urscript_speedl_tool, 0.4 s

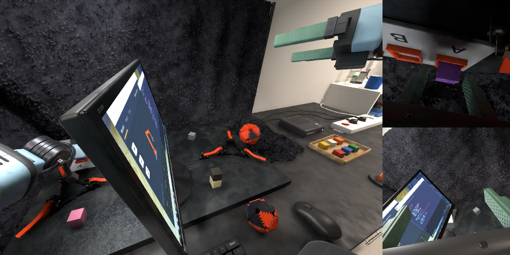R 212 5 351, -67 17 72, 74 26 62, 110. L -439 372 454, -28 62 73, -94 -2 -35, 52. Base. Head -31 29. Camera 1188, 0 48 87, 100 0 0

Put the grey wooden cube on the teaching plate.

speedl(in_tool([0.000, 0.000, 0.000, 0.00, 0.00, 0.00]), a=5) # right
rq_move(0) # right
speedl(in_tool([-0.020, -0.001, -0.030, 0.01, 0.01, 0.02]), a=5) # left
rq_move(135) # left
set_base([0.000, 0.000, 0.000])
set_head([0.00, 0.00])
